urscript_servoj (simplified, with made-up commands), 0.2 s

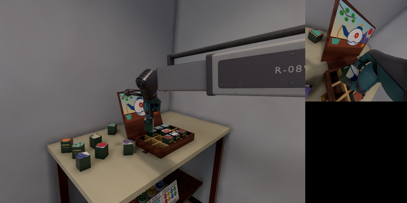R joints -17 82 167 -36 -59 58, 769 134 134, 2 -9 -100, 87 -49 6, 37, tips 16 16 122, 24 68 123, 6 68 123, -8 29 64, -17 31 56. Torso joints 690. Base. Camera 58 418 390, 90 -38 -22, -38 -93 4
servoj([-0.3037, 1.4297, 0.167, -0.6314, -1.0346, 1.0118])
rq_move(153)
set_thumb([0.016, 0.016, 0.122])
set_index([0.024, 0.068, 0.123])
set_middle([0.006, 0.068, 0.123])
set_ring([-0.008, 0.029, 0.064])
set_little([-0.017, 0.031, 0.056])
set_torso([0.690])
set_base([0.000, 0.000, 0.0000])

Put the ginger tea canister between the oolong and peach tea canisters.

servoj([-0.3097, 1.4329, 0.179, -0.6866, -1.1540, 1.1597])
rq_move(194)
set_thumb([0.017, 0.028, 0.120])
set_index([0.023, 0.061, 0.122])
set_middle([0.006, 0.063, 0.122])
set_ring([-0.008, 0.029, 0.063])
set_little([-0.017, 0.031, 0.057])
